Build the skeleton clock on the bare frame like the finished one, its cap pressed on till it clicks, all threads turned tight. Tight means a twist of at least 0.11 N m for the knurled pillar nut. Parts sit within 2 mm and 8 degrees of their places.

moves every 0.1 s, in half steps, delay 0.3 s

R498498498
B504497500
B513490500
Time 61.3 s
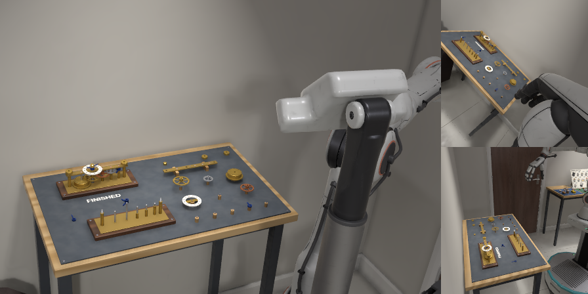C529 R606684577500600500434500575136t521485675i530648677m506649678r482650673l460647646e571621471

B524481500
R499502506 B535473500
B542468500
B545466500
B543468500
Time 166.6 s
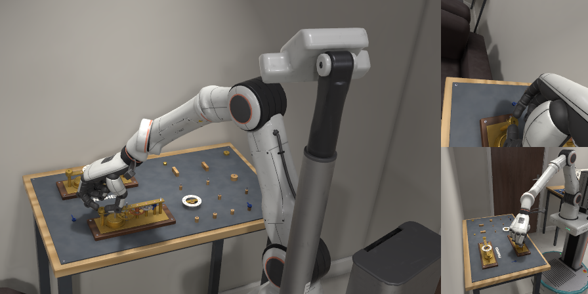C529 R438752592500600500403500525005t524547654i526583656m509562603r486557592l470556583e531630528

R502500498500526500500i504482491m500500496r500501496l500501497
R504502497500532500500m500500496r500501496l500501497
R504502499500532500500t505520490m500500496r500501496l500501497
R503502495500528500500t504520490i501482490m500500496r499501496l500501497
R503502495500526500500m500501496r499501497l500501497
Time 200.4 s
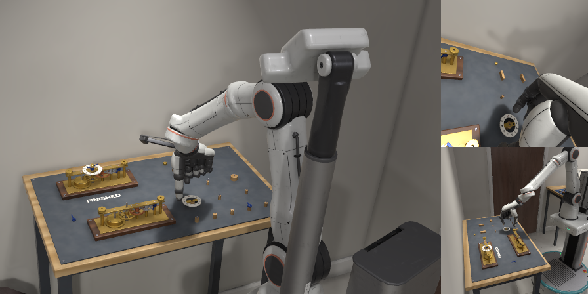C529 R495748624499600499518501598046t521519677i522611678m509562605r486557593l470555584e543624522

R512528508502484500500
R507514503500492500500
hold
hold
hold
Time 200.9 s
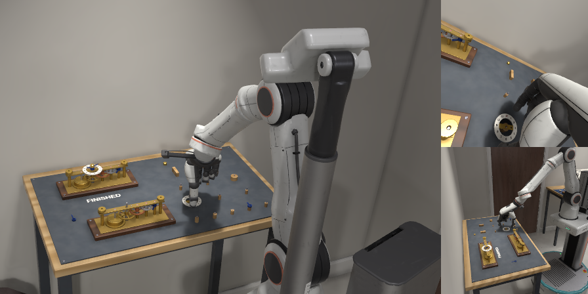C529 R501757629500600499492501600047t521520676i522613678m509562606r486557594l470556585e545626527

hold
hold
R500500498
hold
R500498500
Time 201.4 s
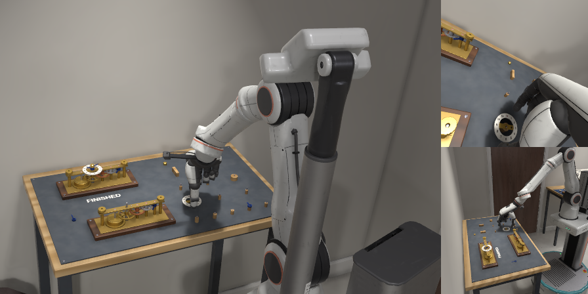C529 R501758630500600499491501600047t521520676i522613678m509562606r486557594l470556585e545626528

hold
hold
R500510498
R500520498
R500524498
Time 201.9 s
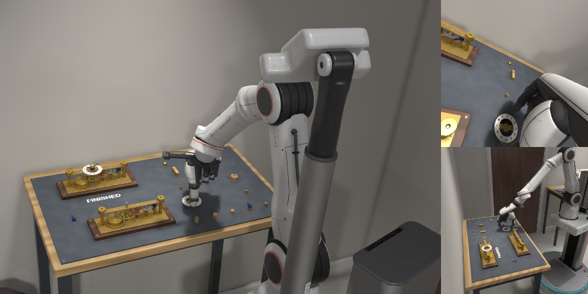C529 R501758630500600499491501600047t521520676i522613678m509562606r486557594l470556585e545626528

R500516500
R500508500
hold
hold
hold
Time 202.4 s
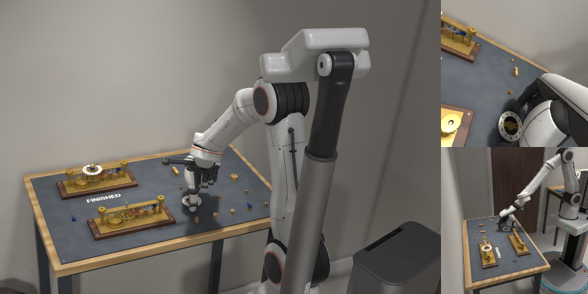C529 R500763630500600499491501600047t521520676i522613678m509562606r486557594l470556585e543627531

Rt500506500i500495500
R504498497
Ri500495500
Rt500504500i500496500
Rt500504500i500496500
Rt500504500i500496500
Rt500504500i500496500
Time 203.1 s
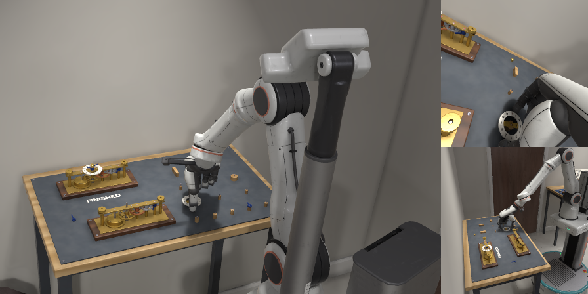C529 R501763630500600499491501600038t521525677i522608678m509562606r486557594l470556585e544627531

Rt500502500i500499500
Rt500505499i500495499m500500497r500500497l501500497
Rt500506499m500499495r500500496
Ri500493499r500500496l501501496
Rt501506499m500500495r500500496l501501496
R502498500m500500495r500500496
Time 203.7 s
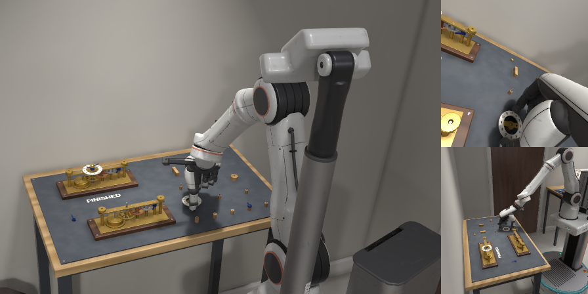C529 R501763630500600499491501600033t521529677i522605678m509562604r486557592l470556583e544627531

Rr500501496l500501497
Rt500506499m500500496r500501496l500501497
R500494498
R500486498m500501497r499501497l500501497
R500474498
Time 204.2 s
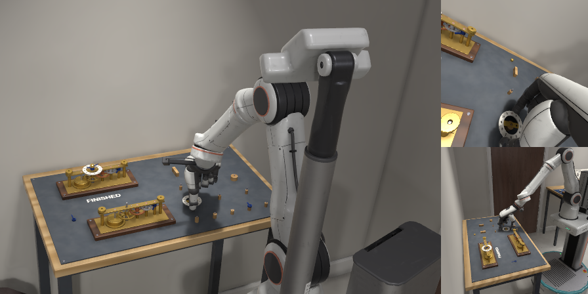C529 R501763630500600499491501600033t522529676i521604678m509561596r486557586l470557578e544627531

R497462494m500502498r499502498
R485450486
R469444477
R451444466500498500500
R437450456
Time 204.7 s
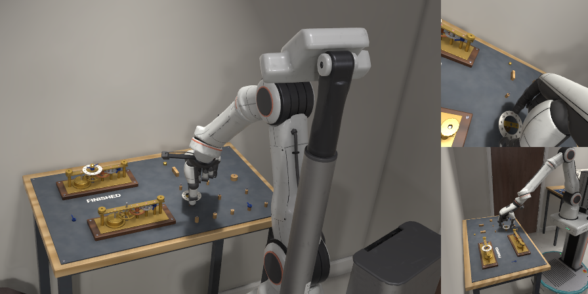C529 R499755629500600500491500600034t522529676i521604678m509563592r485559582l469559574e546625526

R426458450
R421466447
R419472446498498500500
R419480446
R419488446
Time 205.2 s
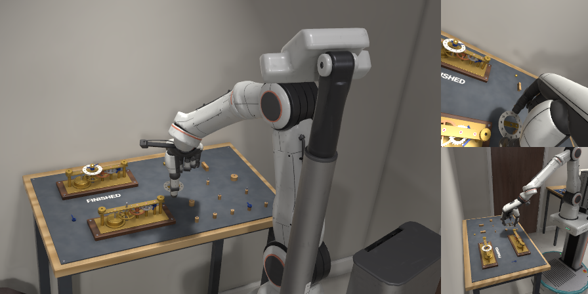C529 R482742617500600500490500600034t522529676i521604678m509563592r485559582l469559574e545623517

R421496447
R431504454498498502500
R445514463
R461520473
R477524484
